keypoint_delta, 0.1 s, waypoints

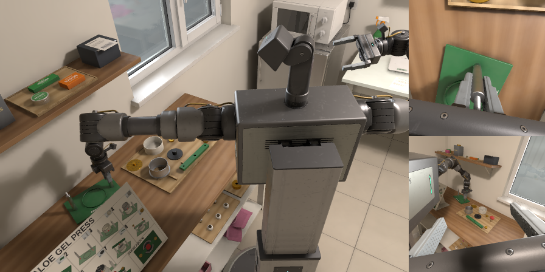R 472 599 1089, -99 15 -2, -8 -38 92, 110. L -520 1080 956, 0 100 0, 72 0 -69, 17. Base. Camera 1156, -5 66 75, 100 7 0

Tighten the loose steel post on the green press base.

R501500500 L500499501520500480480500519 B501500500
